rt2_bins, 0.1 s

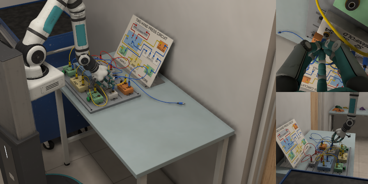R 496 -58 98, 55 -24 -80, 61 77 19, 8, tips 0 -12 148, 11 -4 147, 7 10 148, -6 9 147, -10 -4 147. Base. Camera -770 -1561 1346, 58 59 -55, 71 -70 0

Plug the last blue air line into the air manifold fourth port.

0 128 128 128 130 134 128 255 128 128 128 128 128 128 128 128 128 128 128 128 128 128 128 128 128 128
